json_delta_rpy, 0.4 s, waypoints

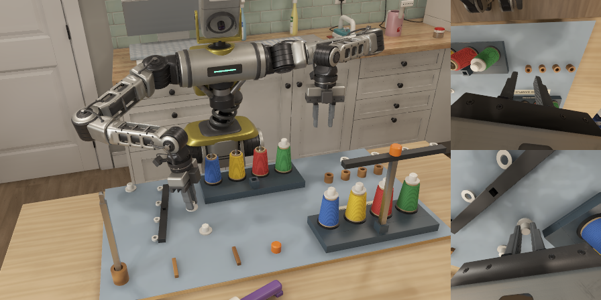R 424 -182 921, 7 13 -99, -87 50 0, 18. L 332 260 1074, 10 -2 -99, 25 97 0, 34. Base. Camera 1401 -266 1652, -85 17 -50, 22 98 -4

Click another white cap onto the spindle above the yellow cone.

{"right": {"position": {"x": -12.6, "y": 23.9, "z": 76.5}, "grip": 0.00}, "left": {"position": {"x": -0.1, "y": 0.1, "z": 0.0}}}
